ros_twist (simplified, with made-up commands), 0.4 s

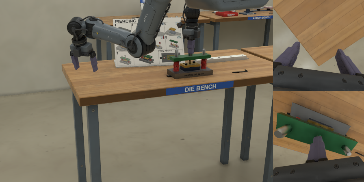R 469 -267 130, 0 0 -100, 27 -96 0, 0. L 559 317 115, 11 -22 -97, -88 -48 1, 94. Base. Camera -956 1050 566, 78 -53 -32, -56 -83 -1

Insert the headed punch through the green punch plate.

right_twist: {linear: {x: -0.017, y: 0.000, z: 0.034}, angular: {x: 0.00, y: 0.00, z: 0.00}}
right_gripper: {position: 0.000}
left_twist: {linear: {x: 0.000, y: 0.000, z: 0.000}, angular: {x: 0.00, y: 0.00, z: 0.00}}
left_gripper: {position: 0.094}
cmd_vel: {linear: {x: 0.000, y: 0.000}, angular: {z: 0.000}}
